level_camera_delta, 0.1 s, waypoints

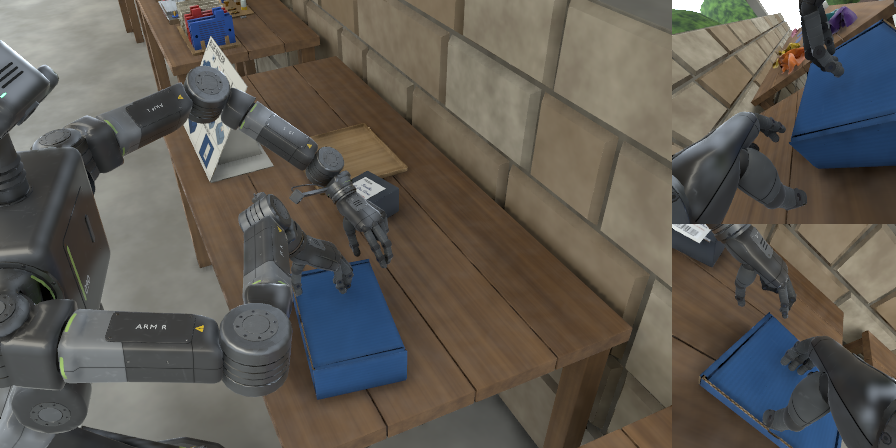R -86 849 908, -8 100 -2, 93 8 36, 66, tips 15 5 125, 21 87 125, 4 87 125, -13 87 121, -27 83 111. L 20 898 1047, 20 95 -25, -60 32 73, 83, tips 15 0 124, 24 -103 125, 6 -95 125, -10 -40 66, -21 -39 60. Base. Camera 973, -4 61 79, 100 6 0

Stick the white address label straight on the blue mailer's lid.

R544482430504439498486t500506500i500492500m500492500r500492500l499508498 L475450573498479490470t500478500i501500500m500520500r500500500l500500500 B500500500
